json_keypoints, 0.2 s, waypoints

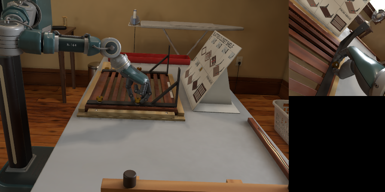R 574 -404 60, 0 0 -100, 100 4 0, 17, tips 12 31 124, 24 62 125, 7 64 125, -9 40 60, -21 40 54. Base. Camera 581 -1366 464, 2 93 -38, 100 0 5
{"arm": {"points": [574.5, -403.4, 180.3, 555.6, -404.5, 60.3, 592.8, -402.8, 60.2], "thumb": [11.9, 30.8, 123.7], "index": [23.7, 62.2, 124.7], "middle": [6.7, 63.9, 125.3], "ring": [-9.5, 40.1, 60.1], "little": [-20.9, 40.4, 54.4]}, "base": [0.0, 0.0, 0.000]}

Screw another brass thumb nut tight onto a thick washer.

{"arm": {"points": [574.8, -403.3, 180.4, 564.1, -399.7, 60.4, 584.6, -406.9, 60.4], "thumb": [18.9, 52.8, 115.7], "index": [21.7, 52.2, 120.7], "middle": [5.7, 49.9, 119.2], "ring": [-9.5, 40.0, 57.9], "little": [-20.7, 39.9, 53.1]}, "base": [0.1, 0.0, 0.000]}
